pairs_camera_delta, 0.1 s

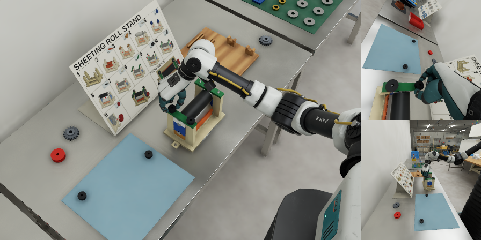R -25 -40 1350, 1 56 83, -92 33 -21, 9, tips 16 31 123, 16 67 125, 7 44 71, -10 40 63, -21 40 57. Base. Camera 1233, 0 -57 -82

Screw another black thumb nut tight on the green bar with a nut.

position x=-1 y=+0 z=-1 rotation rx=-0.7 ry=-10.8 rz=-15.6 grip=-9 thumb thumb_x=+2 thumb_y=+17 thumb_z=-6 index index_x=+3 index_y=-21 index_z=-7 middle middle_x=+0 middle_y=+0 middle_z=-3 ring ring_x=+0 ring_y=-1 ring_z=-2 little little_x=+1 little_y=+0 little_z=-2 | base forward=+0 left=+0 turn_left=+0.0
